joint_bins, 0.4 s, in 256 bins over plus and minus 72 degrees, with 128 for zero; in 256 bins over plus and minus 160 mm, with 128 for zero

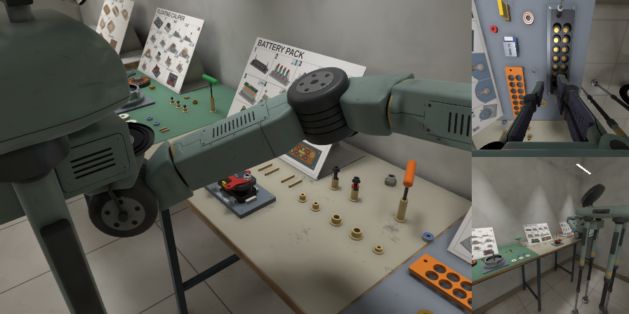R joints 26 112 89 66 70 100 -4, 521 -531 149, 0 0 -100, -100 0 0, 24. Torso joints 587. Base. Camera 86 -554 572, 48 71 -52, 81 -58 -5

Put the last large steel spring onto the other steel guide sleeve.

127 127 130 129 128 125 117 67 128 128 128 128
